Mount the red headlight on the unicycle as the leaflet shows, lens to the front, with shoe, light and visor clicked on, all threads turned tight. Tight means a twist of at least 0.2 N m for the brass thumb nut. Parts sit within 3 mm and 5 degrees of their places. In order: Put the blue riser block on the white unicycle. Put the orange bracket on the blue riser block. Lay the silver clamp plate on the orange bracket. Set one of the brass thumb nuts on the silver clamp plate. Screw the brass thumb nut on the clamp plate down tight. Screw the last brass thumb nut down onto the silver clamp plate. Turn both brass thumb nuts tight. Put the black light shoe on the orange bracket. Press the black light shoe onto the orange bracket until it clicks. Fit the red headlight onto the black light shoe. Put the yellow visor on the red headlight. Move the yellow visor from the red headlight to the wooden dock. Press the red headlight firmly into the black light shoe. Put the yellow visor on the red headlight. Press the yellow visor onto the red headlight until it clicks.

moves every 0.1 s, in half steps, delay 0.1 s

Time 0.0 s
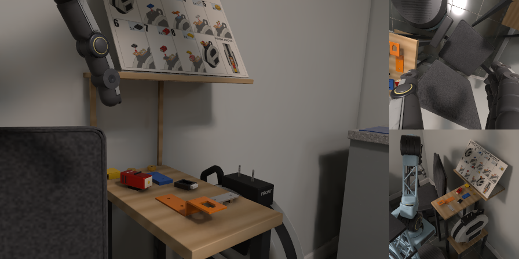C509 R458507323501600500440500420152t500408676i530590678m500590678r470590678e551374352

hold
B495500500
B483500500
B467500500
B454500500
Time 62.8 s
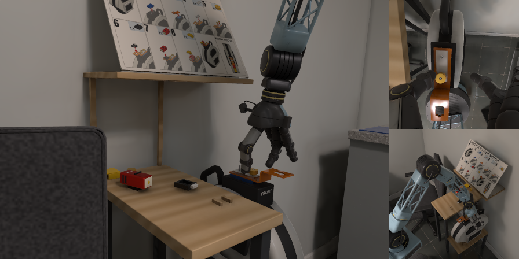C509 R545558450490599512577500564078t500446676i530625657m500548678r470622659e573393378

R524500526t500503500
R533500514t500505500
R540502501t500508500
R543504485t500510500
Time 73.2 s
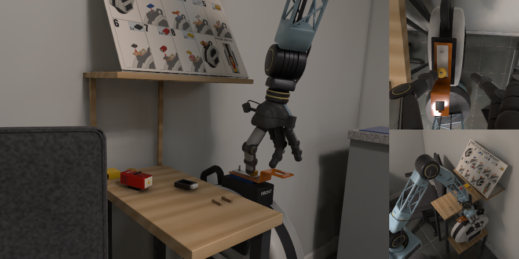C509 R546557447490599512577500564076t500449676i530625657m500548678r470625657e575392378

R504502534t500497500
R516500527t500499500
R529500520t500502500
R536500506t500505500
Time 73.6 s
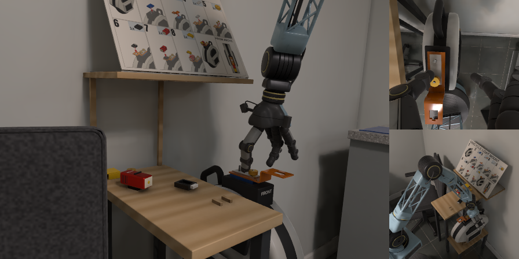C509 R547558454490599512578500563083t500442676i530625657m500548678r470625657e573395381

R540500495t500509500
R540504479t500513500
R534508464t500516500
R525508458t500520500
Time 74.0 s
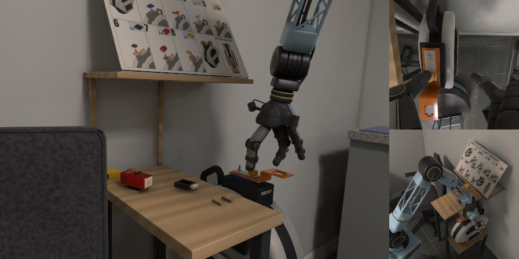C509 R551557453488599513579502561089t500436675i530625657m500548678r470625657e578392382

R513510457t500523500
R490508471t500523499
R479508479t500521499
R468504494
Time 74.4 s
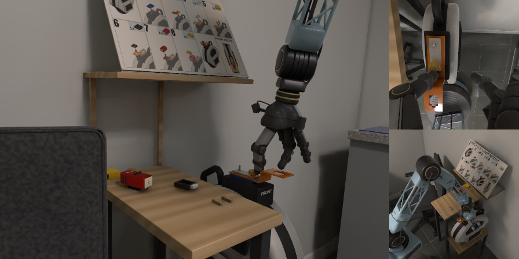C509 R552557445489599512578501562071t500454675i530625657m500548678r470625657e579390380

R465504508t500507500
R465504514502494498500t500501501
R465504508502484498500t500497501
R470510496502474496500t500494502
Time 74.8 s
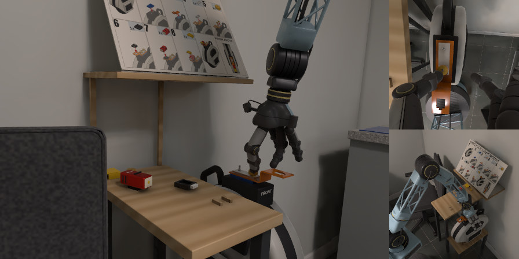C509 R547557446489599511575501566061t500463674i530625657m500548678r470625657e576391378

R473510486502470494500t500489502
R477506484502468494500t500493495m500497497
R481500487500468496500t500493500m500493493
R487498491500468498500m500491488
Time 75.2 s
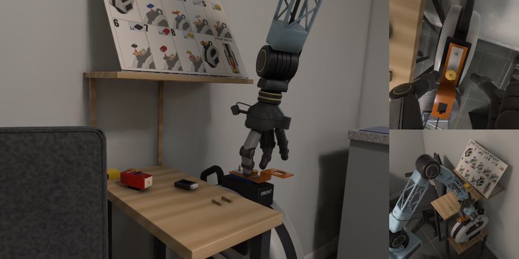C509 R541558443490599509559498581066t500457673i530625657m500546676r470625657e574393378

R490500493500468498500m500490485
R492500495500468498500t500498501m500490490
R498500500500468496500m500491495
R500500502500468496500t500501499m500501500
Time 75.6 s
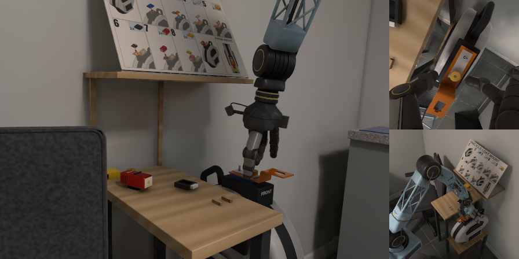C509 R540558442490599507539498592057t500452675i530625657m500532661r470625657e575392380

R500500500502468498500t500506495i500499501m500498498r500498502
R500500500500476498500t500499500i500500499m500498499r500500501
R502500500500488500500t500494502m500495499
Rt500496502i500501499m500496500
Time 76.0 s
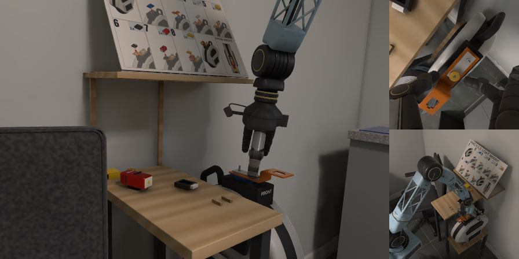C509 R540558442491599506520496598051t500455673i530623659m500529660r470625657e577393382

R500500498500500500500t500502496m500496501
Rt500489501
Rr500502498
Rt500493503
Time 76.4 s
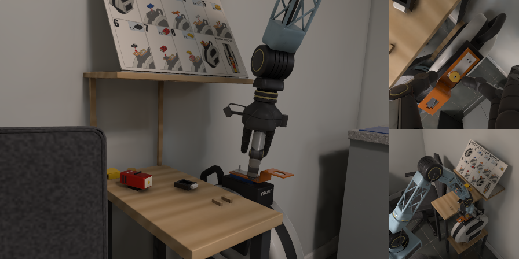C509 R539558442490599506519496598054t500448674i530622659m500525660r470622659e577393382

Rt500493501
R500500500t500494501
Rt500494500
Rt500498500
Rt500502500
Rt500503500
Rt500505500
Rt500512500i500503497m500513513r500504497
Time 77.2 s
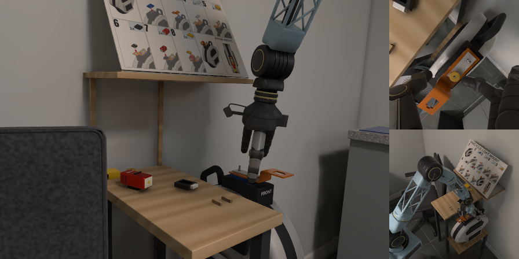C509 R540558442490599505519496598063t500438676i530622659m500525660r470622660e577393382

Rt500507500m500522516
Rr500502498
Rm500514506
hold
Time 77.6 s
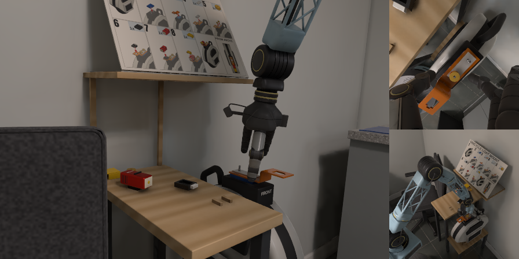C509 R540558442490599505519496598074t500446676i530622659m500544675r470625657e577393382

hold
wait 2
Rt500502500i500502498m500496500
Rt500506499m500493496
Rt500509493m500490490
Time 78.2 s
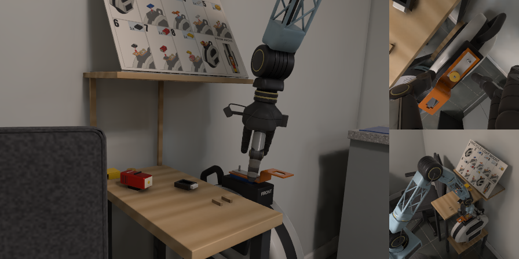C509 R540558442490599505519496598079t500447676i530622660m500549678r470625657e577393382

Rt500511488i500503497m500490486
Rt500511485m500490487
Rt500511487m500491491
Rt500509492m500490496
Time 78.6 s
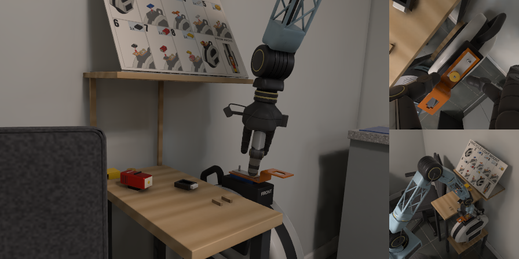C509 R540558442490599505519496598050t500460664i530621661m500534662r470625657e577393382

Rm500492499
Rt500503499i500504496
Rt500503501
Rt500494504
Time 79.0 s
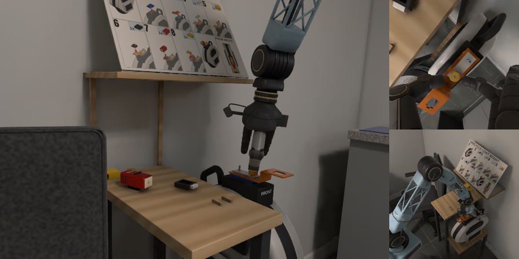C509 R540558442490599505519496598034t500468656i530620661m500526660r470625657e577393382

Rt500504501i500505496
hold
hold
R500512502
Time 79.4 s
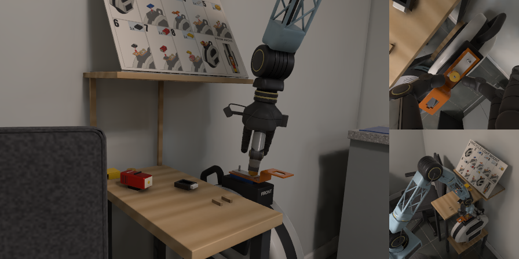C509 R540558442490599505519496598031t500471658i530624658m500525660r470625657e577393382

R500524504
R500528504
R500520502
R502512500
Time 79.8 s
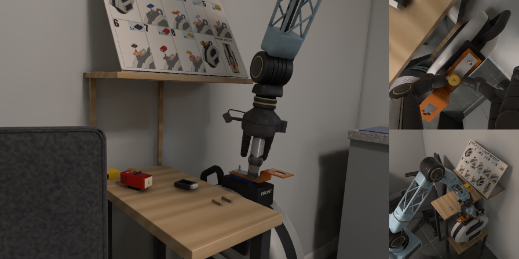C509 R539562443491599505519497598029t500472658i530625657m500525660r470625657e576395384

R502508500m500498500
R500506500t500504500m500495500
Rm500495500
Rt500504500m500495500
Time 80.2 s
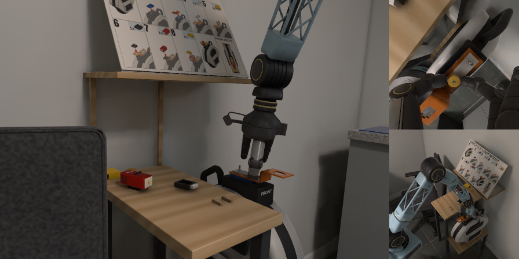C509 R540564443490599505519497598025t500474658i530625657m500522660r470625657e576396386

Rt500503500m500500499
Rt500503500m500501499
Rt500501499i500499501m500494498r500499501
Rt500506496i500496504m500483492r500494505
Rt500512493i500493506m500475486r500493506
Rt500513493i500492507m500475486r500492506
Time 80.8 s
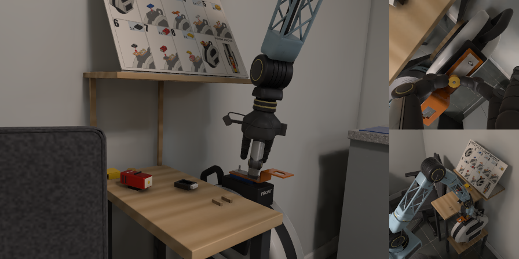C509 R540564443490599505519496598019t500478657i530624658m500520659r470623658e576396386

R500498498500504500500t500514493i500492506m500475486r500492506
R500498498500524500500i500492506r500492506
R500498498500546500500i500492506r500492505
R500500496500560500500i500492505r500492505
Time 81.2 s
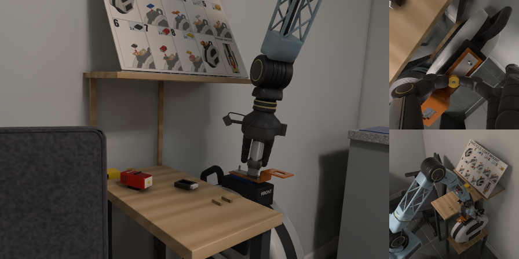C509 R540564443491599506526497597016t500478657i530614666m500518659r470613666e575396385

R500500496500562500500r500492505
R500498496500562500500i500497502r500492505
R500498496500564500500i500495503r500492505
R498500496500564500500
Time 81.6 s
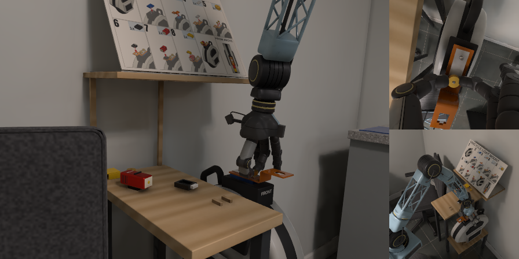C509 R540564443494599509563497578016t500479656i530606671m500518659r470603672e566397378

R498500498502564500500i500498501r500496502
R498500496500564500500i500499500r500499500
R498498496500564500500
R496500498500562500500i500498501r500499500
